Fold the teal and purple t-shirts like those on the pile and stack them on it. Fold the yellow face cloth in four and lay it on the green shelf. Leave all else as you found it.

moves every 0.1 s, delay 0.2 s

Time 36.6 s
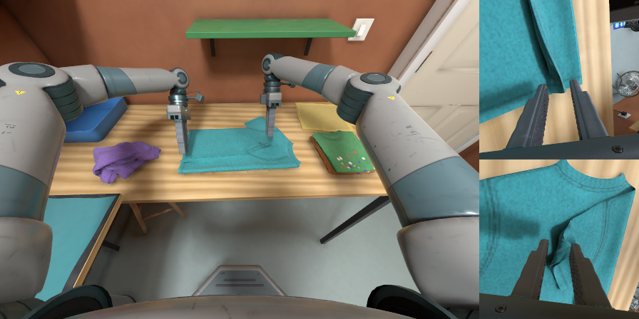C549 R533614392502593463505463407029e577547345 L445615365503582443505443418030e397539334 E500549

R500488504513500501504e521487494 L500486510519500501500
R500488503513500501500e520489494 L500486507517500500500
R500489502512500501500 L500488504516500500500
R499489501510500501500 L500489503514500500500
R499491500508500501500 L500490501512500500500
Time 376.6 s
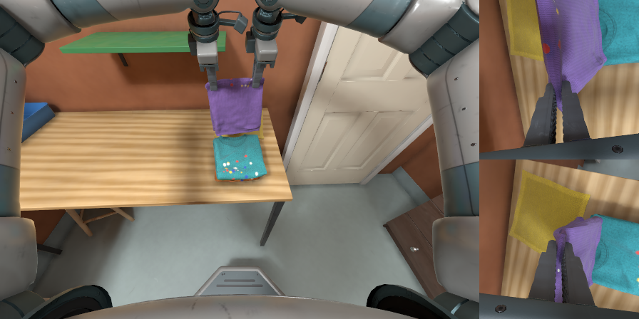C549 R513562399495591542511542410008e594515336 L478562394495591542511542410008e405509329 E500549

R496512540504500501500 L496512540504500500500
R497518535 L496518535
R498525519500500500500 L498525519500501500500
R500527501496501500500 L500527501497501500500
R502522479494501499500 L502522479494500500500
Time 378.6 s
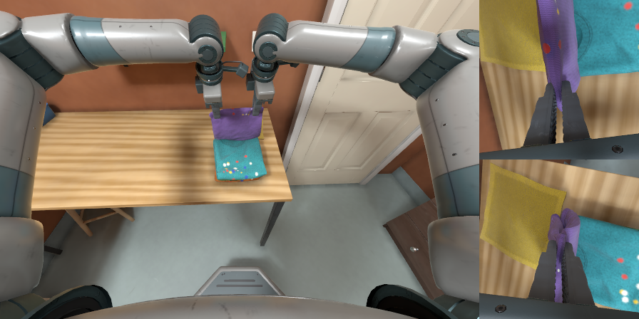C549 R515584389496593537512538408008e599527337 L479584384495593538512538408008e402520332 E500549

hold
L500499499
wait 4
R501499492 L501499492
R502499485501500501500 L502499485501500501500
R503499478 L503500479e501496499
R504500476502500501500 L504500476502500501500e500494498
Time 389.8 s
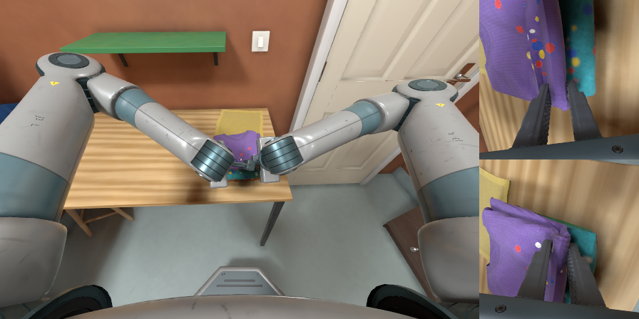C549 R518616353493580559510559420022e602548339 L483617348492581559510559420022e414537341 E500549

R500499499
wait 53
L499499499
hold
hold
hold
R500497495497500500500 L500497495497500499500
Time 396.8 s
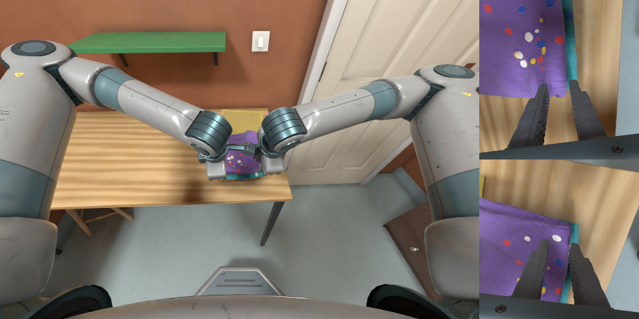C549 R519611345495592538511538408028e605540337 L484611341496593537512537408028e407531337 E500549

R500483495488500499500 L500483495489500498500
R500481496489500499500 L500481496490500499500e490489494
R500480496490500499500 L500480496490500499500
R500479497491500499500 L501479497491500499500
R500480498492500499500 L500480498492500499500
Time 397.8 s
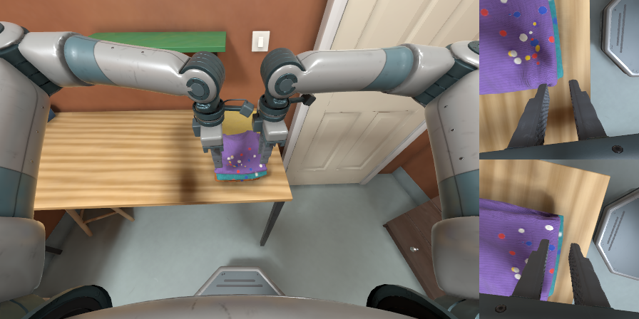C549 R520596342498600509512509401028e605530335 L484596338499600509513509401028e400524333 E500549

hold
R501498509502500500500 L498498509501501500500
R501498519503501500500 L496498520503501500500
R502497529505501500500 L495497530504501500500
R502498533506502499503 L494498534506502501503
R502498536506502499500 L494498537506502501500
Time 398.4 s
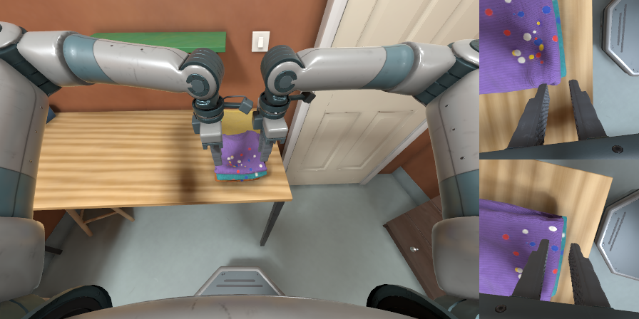C549 R520596345498599510512510401028e605530336 L483596341499600510512510401028e399524333 E500549

R502498537507502500500 L493498540507502501500
R503498539507502500500 L493499542507502500500
R503499541508502500500 L492499544508503500500
R504499543508502500500e497502501 L492499546508503500500e497504500
R505500544507503500500e497502502 L492500548508503500500e499504500
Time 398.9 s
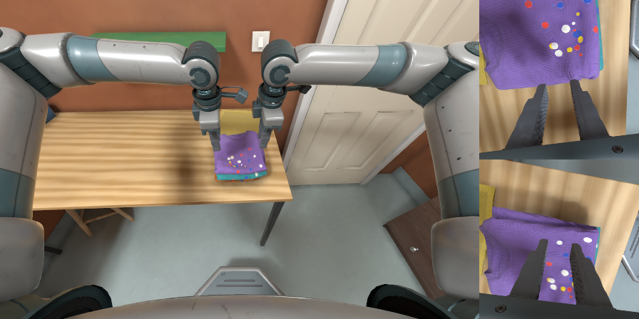C549 R520595361499598519509519402031e605531336 L481595357499598518509518402031e398526332 E500549

R506500544507503500500 L493500550507503500500
R507502544507504501500 L493502551507504500500
R508504545508504501500 L493504552507504500500
R508505545507504501500 L493505551507504501500
R507506543507504500500 L494506549507504501500
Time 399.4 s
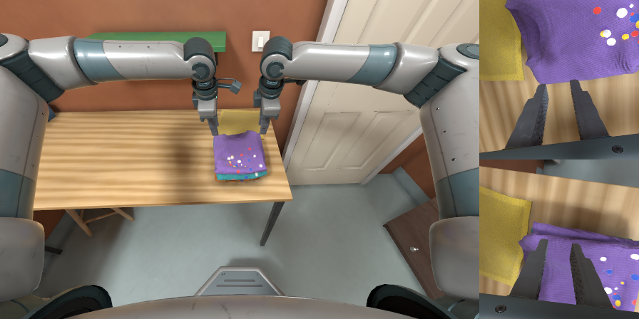C549 R522596381500596528505528404031e604532337 L477596379500596528504528404031e397528333 E500549

R506507542506504500500 L495507548506504500500e509510506
R505511541504503500500 L495511547504503500500
R504515542501502500500e484513508 L496516547502502500500
R504521540500502500500e483515508 L497522544500502500500
R504525536499502501500e481517509 L498526540499502500500
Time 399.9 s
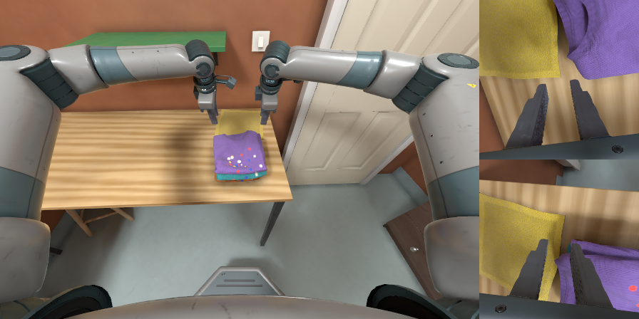C549 R525599400501593536499536407031e601536338 L474599401501594535498535406031e400532335 E500549

R503528527498501501500e481518509 L498528530497502501500
R502528519496501501500 L499529520496501501500
R500530510493501501500 L500530511493500501500
R500532506490501501500 L500532506491500500500
R500533503489500500500 L501533503489500500500
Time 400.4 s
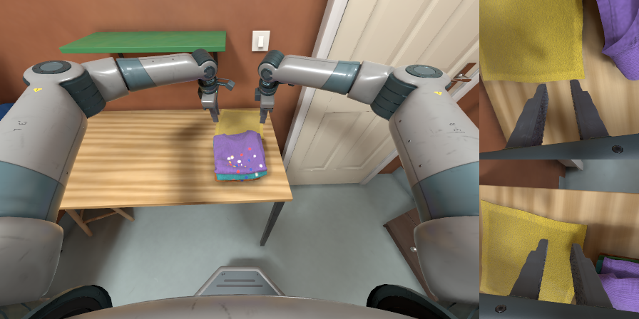C549 R526610415502595533496533406031e594542341 L473610417501595532495532405031e408540339 E500549

R500531501490500500500 L501531501490500500500
R499521499493500500500 L501521500493500501500
R500509499
hold
hold
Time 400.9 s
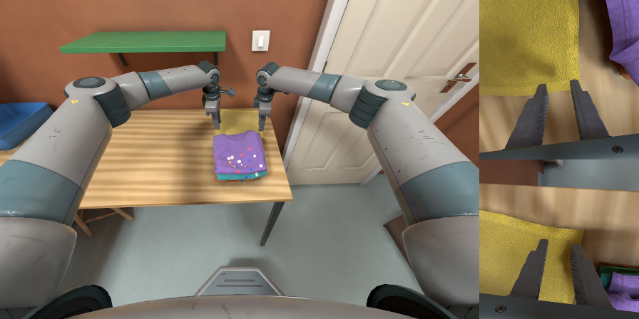C549 R526624417501598518496518402031e585551343 L473625419501599517495517402031e418549342 E500549

hold
R500502498498499500503 L500502498498500500503
R499506497496499501504 L500506497496501500500
R498510496494498501500 L501509496494501500500
R499512496493498500500 L500512497493501500500
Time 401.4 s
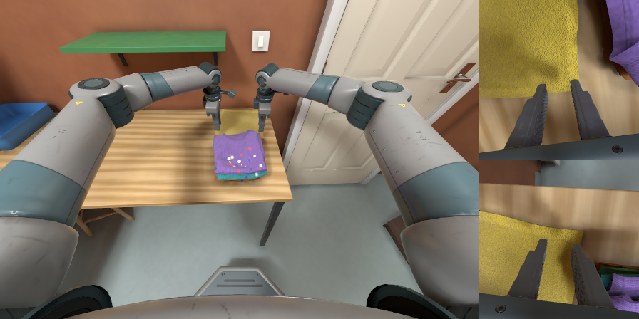C549 R526625417501599517496517402034e585551344 L473625419500599516495516401034e419550342 E500549

R499514496492498500500 L500514497493501500500
R499515496492499500500 L500515498493501500500
R500515496493499501500 L500514498493501500500
R500513497494500501500 L501513498494501500500
R500508498 L500508498
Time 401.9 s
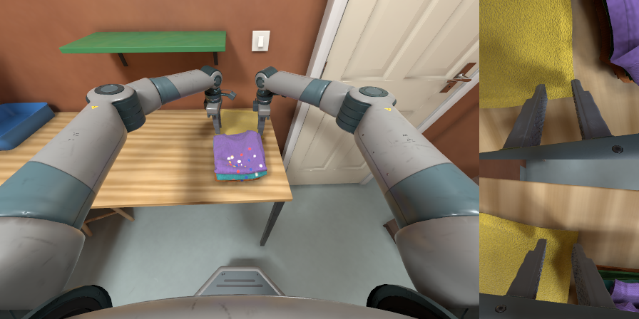C549 R526630415500600506498506400035e579555345 L473630418501600506493506400034e425554343 E500549

R500504498498500500500
L499500498500500501500
hold
hold
L500499499
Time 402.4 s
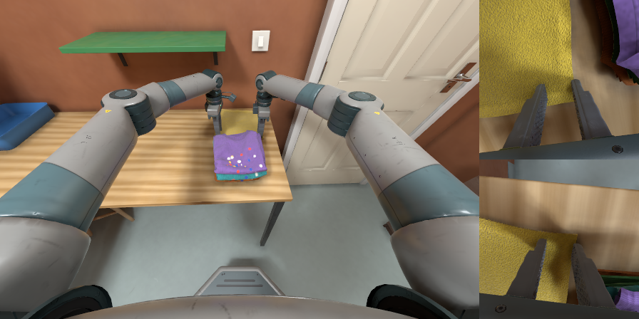C549 R526634415500600500499500400035e575558345 L473634418501600500492500400034e430557344 E500549

R500500499 L500500499
R500501499 L500502499
R500502499 L500503498
R500503498 L500503498
R500503498 L500503498
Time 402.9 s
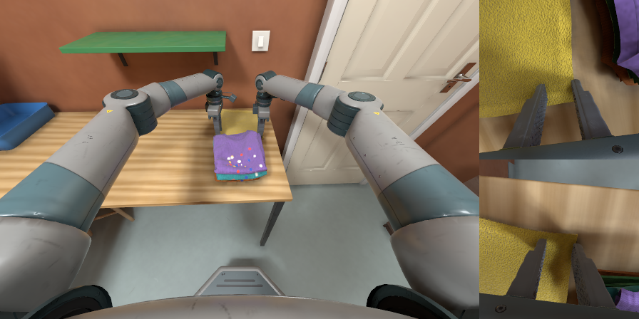C549 R526635415500600500499500400035e575558345 L473635418500600500493500400034e431557344 E500549

R500503498 L500503498
R500503499 L500503498
L500503498
hold
R500502499500500500497 L500503499500500500497
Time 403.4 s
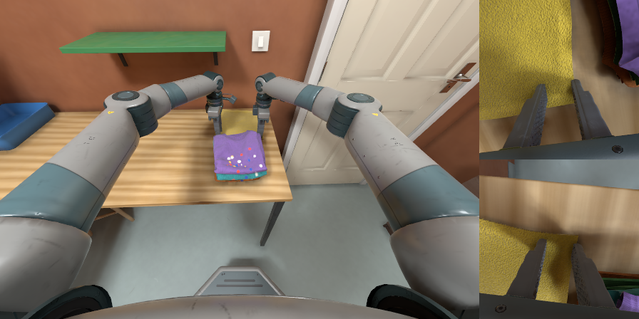C549 R526636415500600500499500400035e575559345 L473636419500600501493501400034e431558344 E500549

R500503499
R500503500500500500492 L500502500499500500496
R500503501 L500502501
R501502502500500500497 L500503502500500500496
R501503502 L500503502
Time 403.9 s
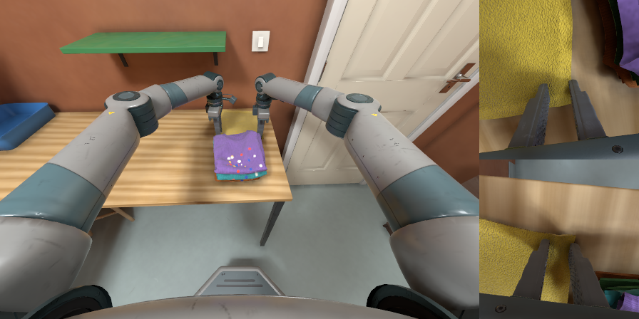C549 R526636416500600501499501400027e575559346 L473636419500600501493501400028e431558344 E500549

R501503502500500500495 L500502502500500500496
R500503502 L500502502
R500502502499500500497 L500503502500500500496
R501503502 L500502502
R501503502500500500496 L500502502500500500496
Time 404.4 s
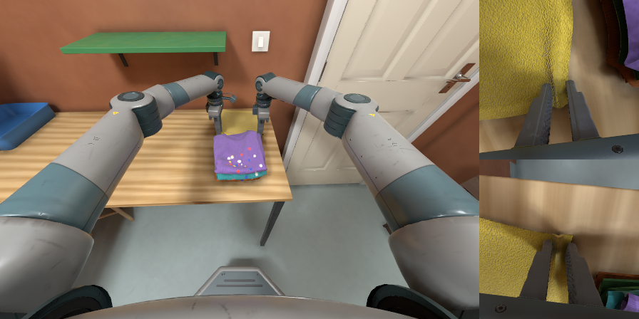C549 R526636417500600501499501400019e573559346 L473636420500600500493500400020e434558345 E500549

R501503502 L500502502
R501503502500500500494 L500502502500500500494
R501503503500500500494 L500503502500500500494
R500502503 L500502503
R500503502
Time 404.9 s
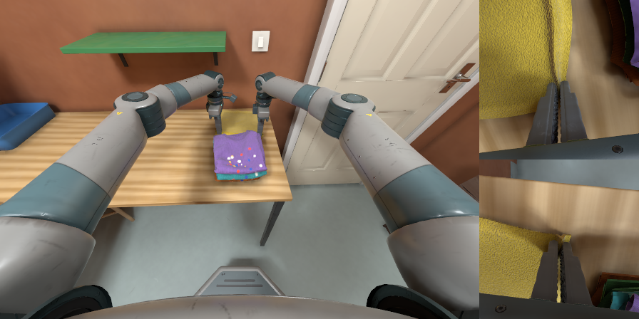C549 R526636418499600500499500400005e571560346 L473636422500600500493500400005e436558345 E500549

hold
L500503499500500500490
R501503499
hold
L500502499
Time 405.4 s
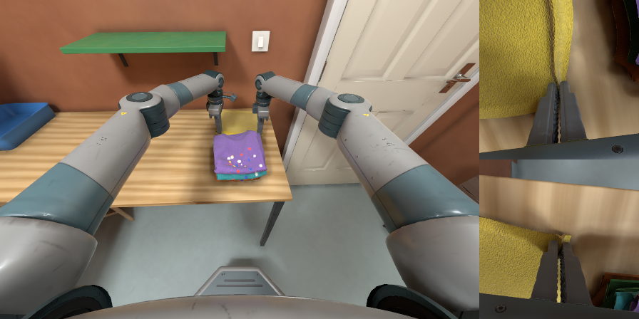C549 R526636419499600500499500400005e570560346 L473636423500600500493500400004e439559345 E500549

hold
hold
R501499500503502499500 L500499499504500500500
R501495500506503499500 L499495499507499500500
R501491500508503499500 L499490499509499499500
R500486499509503499500 L499486498510499499500
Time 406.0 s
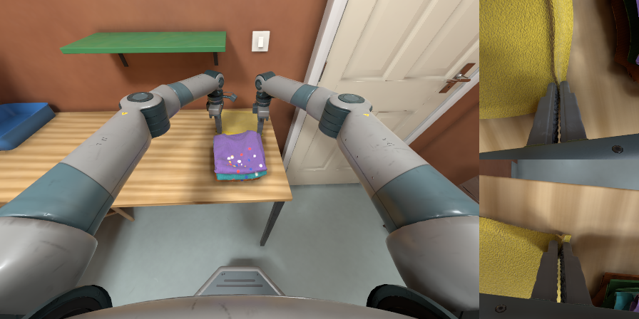C549 R526636419500600501499501400005e570560346 L473636423500600501493501400004e438559345 E500549

R500481497510503499500 L500481497511499499500
R500478497512502499500 L500479496512499499500
R500477497513501500500 L500476497512499499500
R500475498513500500500 L500475497513500499500
R500471498513500500500e521484496 L500472496513500499500e474483494
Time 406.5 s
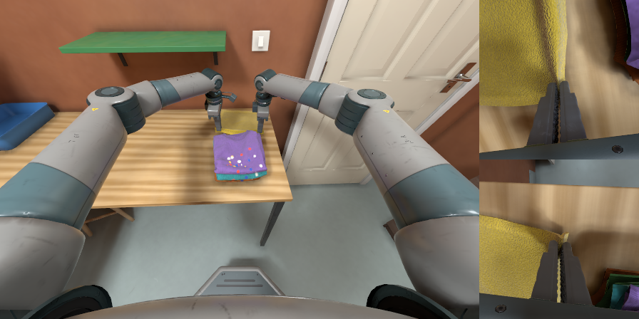C549 R526630419502599517494517402005e584554344 L473629422500598518494518402004e419553342 E500549

R500469497513499499500e519483495 L500468495514499499500
R500464496512499499500e515481496 L500464494513499499500
R499462496511499500500e513482496 L500462493511499499500
R499458496509499500500e512481495 L499459493509499500500
R499457496509499500500e509480496 L499457493508499500500
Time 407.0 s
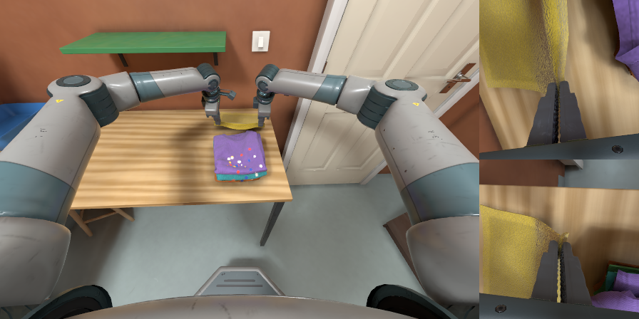C549 R526619418502594534495535406004e592549342 L473619421501593536495536407004e409546340 E500549

R500456495508499500500e509478495 L499456492508499500500
R500457494507499500500e508479495 L500457491507499500500
R499458493505498500500 L499458491506498500500
R499460493504498500500 L499460490505498500500
R499462492503499500500 L499462490
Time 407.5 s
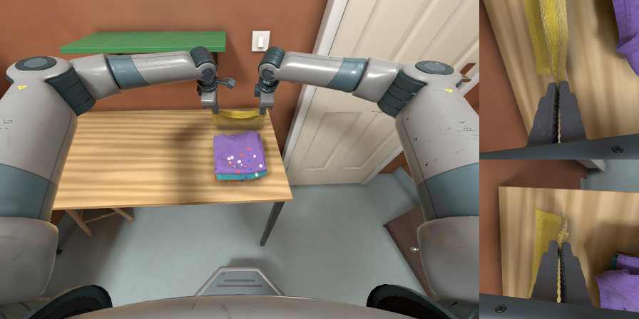C549 R525600417501588547497547412004e597538340 L473600418501588547497547412004e403536337 E500549

R499464493503499500500 L500463491503499500500
R499465493503499500500 L500466491502499500500
R500468494502499499500 L500468492502499500500
R500471495502499499500 L500471493502499500500
R500474496 L500474494502499500500
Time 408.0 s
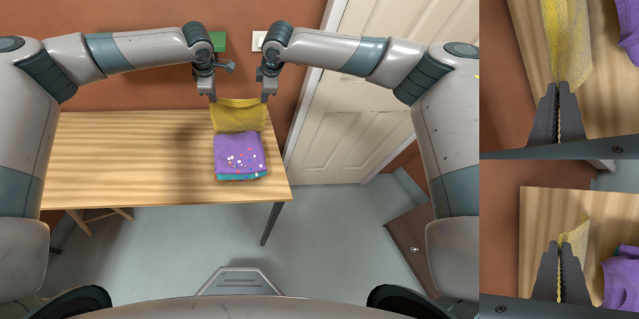C549 R525584414500586551498551414004e599531338 L473584414500586552499552414004e401528334 E500549

R500483497501499500500 L500483495e501491498
L500491497501499500500e502494499
R500497499
hold
hold
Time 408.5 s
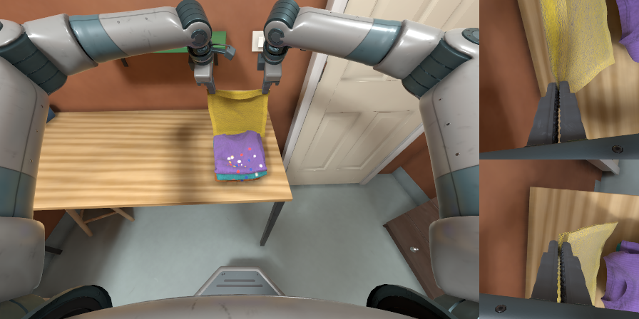C549 R525574413500585553500553415004e600526337 L473574412499585553500553415004e400523333 E500549

hold
hold
hold
hold
hold
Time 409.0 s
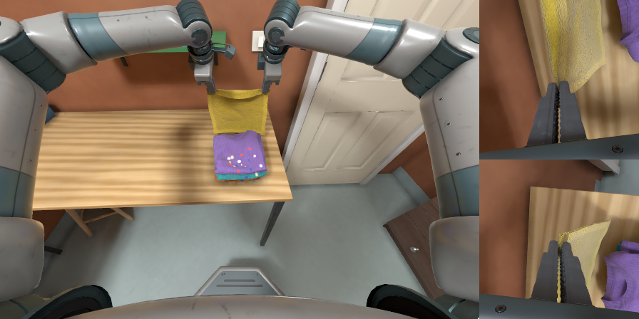C549 R525574413500585553500553415004e600526337 L473574412499585553500553415004e401522333 E500549

hold
hold
hold
hold
hold
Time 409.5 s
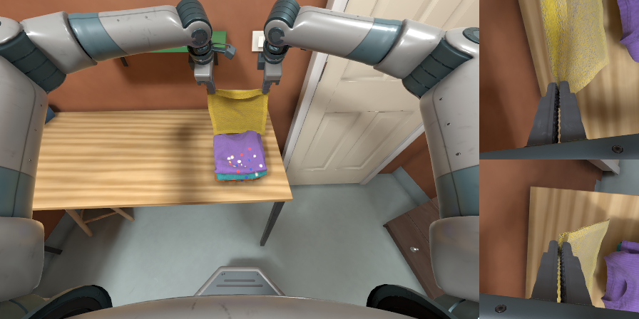C549 R525574413500585553500553415004e600526337 L473574412499585553500553415004e401522333 E500549

hold
hold
hold
hold
hold
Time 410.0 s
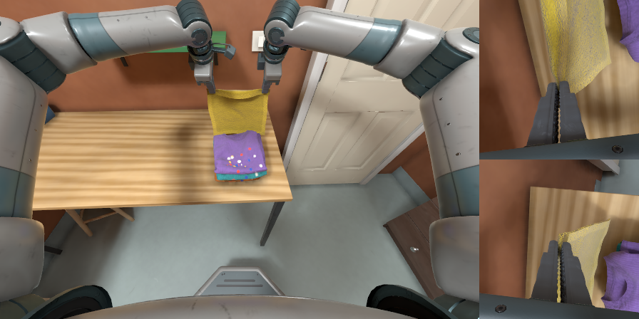C549 R525574413500585553500553415004e600526337 L473574412499585553500553415004e400522333 E500549

hold
hold
hold
hold
hold
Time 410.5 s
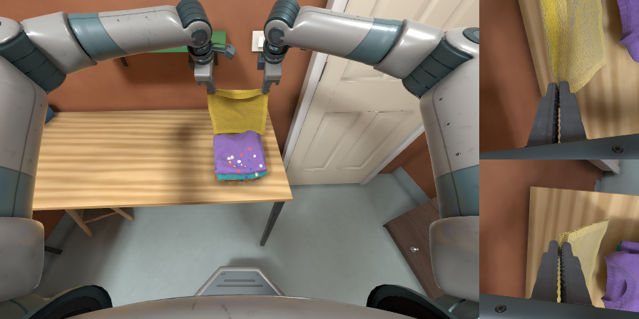C549 R525574413500585553500553415004e600526337 L473574412499585553500553415004e400522333 E500549

hold
hold
hold
hold
hold
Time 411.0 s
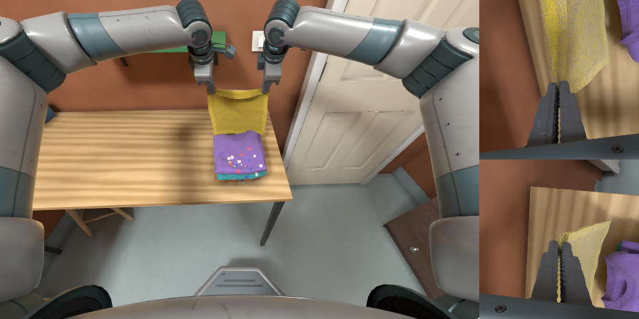C549 R525574413500585553500553415004e600526337 L473574412499585553500553415004e400522333 E500549

hold
hold
hold
hold
hold
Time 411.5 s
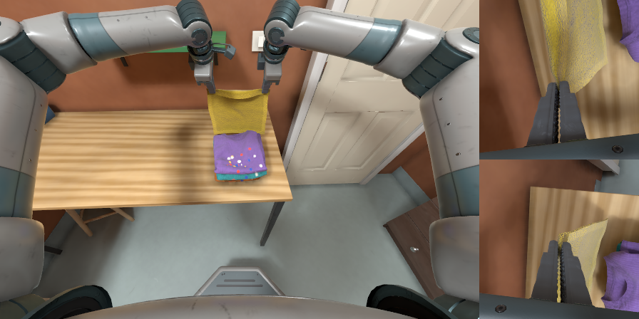C549 R525574413500585553500553415004e600526337 L473574412499585553500553415004e400522333 E500549

hold
B500504500
B500512500
B500523500
B500535501
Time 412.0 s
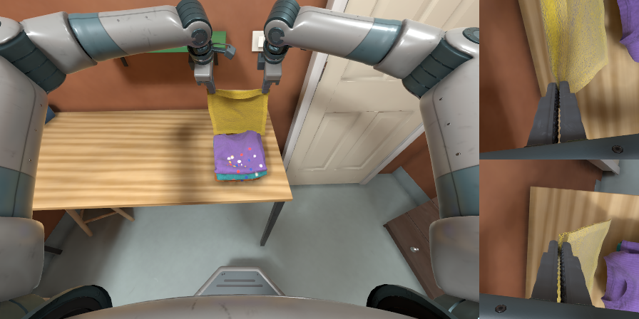C549 R525574413500585553500553415004e599526337 L473574412499585553500553415004e400522333 E500549

B500545501
B500553501
B500559501
B500564501
B500566502
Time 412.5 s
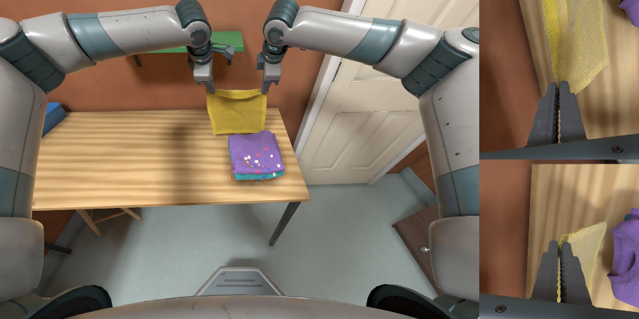C549 R525574413500585553500553415004e599526337 L472574412499585553500553415004e400522332 E500549

B500567502
B500566502
B500563501
B500557501
B500550501
